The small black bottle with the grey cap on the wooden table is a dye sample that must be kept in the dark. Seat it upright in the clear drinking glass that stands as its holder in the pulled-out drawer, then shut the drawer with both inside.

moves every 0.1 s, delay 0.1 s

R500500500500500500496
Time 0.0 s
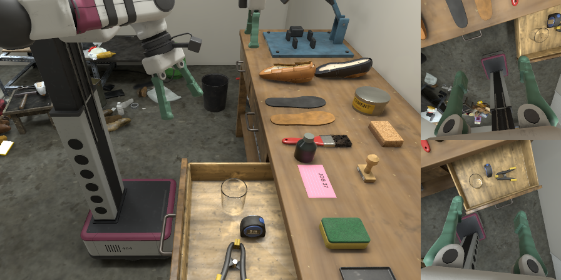C540 R484592390534592480446501416100e425533358 L530582468500600500501500400100e487545506

R504500501500499499500
R510501502501497498491
R522503504503494496500
R535504506504492494490
R545505508504490493500
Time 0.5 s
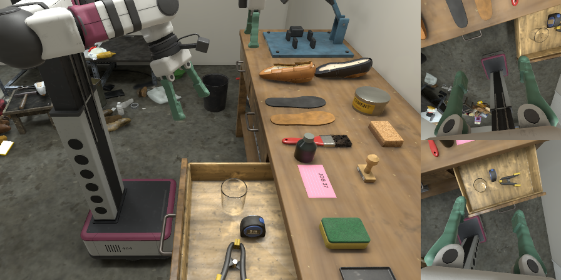C540 R491593391539591485452506412090e426541357 L530582468500600500501500400100e487545506

R551507511503490493496
R552507513502490493500
R552506515501490494495
R551505516499491495500
R550505517498492496495
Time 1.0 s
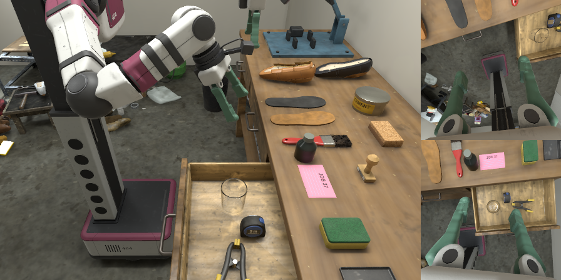C540 R518597398550587498471515406079e443571366 L530582467500600500501500400100e487545506

R550505518498492496500
R550505519497492497496
R549505519496493498500
R548505520495493499500
R544504520494493499500
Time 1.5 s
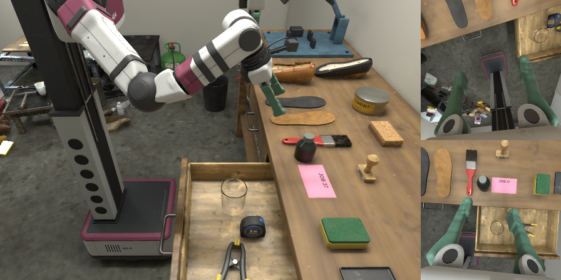C540 R546600408552585502486511402071e465581386 L530582467500600500501500400100e487545506

R537503518493494499500
R528501514494496499500
R520500510496497499500
R513500506497498498500
R508500503
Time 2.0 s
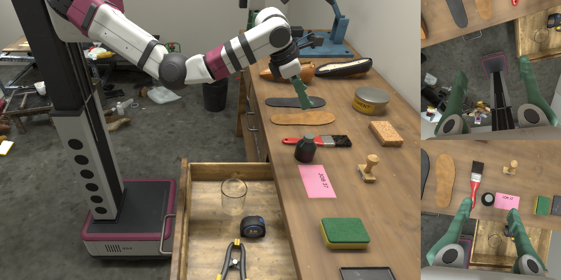C540 R562602416552585499495501400071e478576402 L530582468500600500501500400100e487545506

hold
R501499500500500500500
hold
hold
hold
R500502499 L500502501
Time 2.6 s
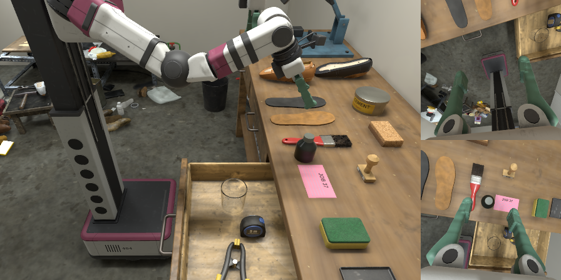C540 R564602417553585498496500400071e480575404 L530582467500600500501500400100e487545506

R500509499e500509500 L500509500e500510500
R500517500e500518500 L499517500e500518500
R500523500e500523501 L500523500e500523500
R501526500e499524501 L501526500e500525500
R500526500e499524501 L500526500e500525500
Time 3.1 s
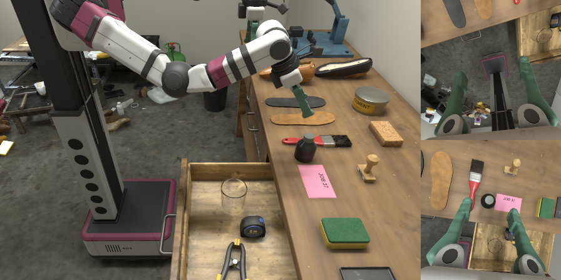C540 R564610417553585498496500400071e479582404 L530591468500600500501500400100e487552506

R499523500e499523500 L500523500e500523500
R499521501e500522500 L499521500e500521500
R500516501e501519500 L499516500e500518500
R500508500e501512500 L500508500e500510500
L500502501
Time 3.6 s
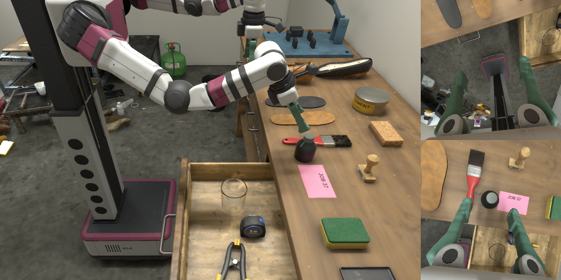C540 R564622417553585498496500400071e479594404 L530602467500600500501500400100e487565506

hold
hold
hold
R501502500500500500496
R503506500
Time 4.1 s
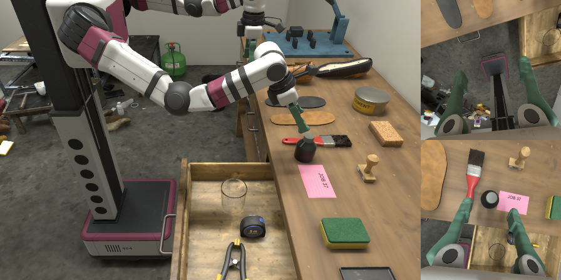C540 R564622417553585498496500400071e480595404 L530602468500600500501500400100e487565506

R506511500500500500487
R510519499
R514525499499500500482
R513523499
R511518500500500499492
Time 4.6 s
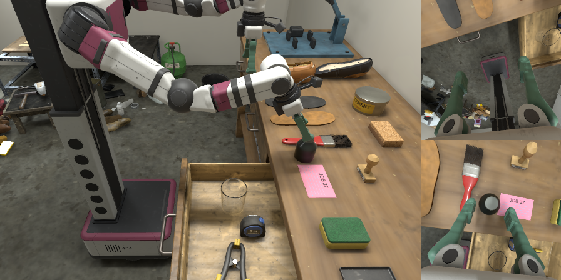C540 R569631416552585497496500400054e481595407 L530602468500600500501500400100e487565506

R509514500
R506511500
R503505500
R501501500
hold
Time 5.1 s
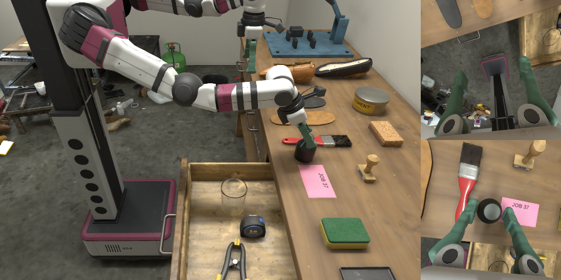C540 R573637416553585498496500400051e483592410 L530602468500600500501500400100e487565506

R500500500500500500460
R500500500500500500460
R500500500500500500460
hold
R499500500500500500460
R499500500500500500462
R500500500
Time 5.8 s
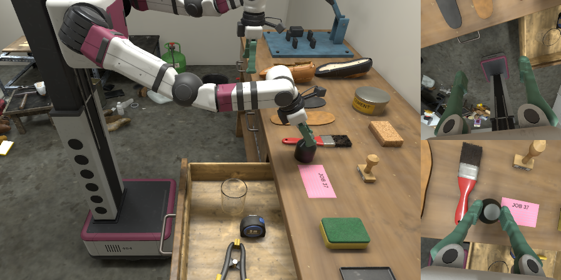C540 R573637416553585498496500400029e483592410 L530602468500600500501500400100e487565506

R500500500
hold
hold
hold
hold
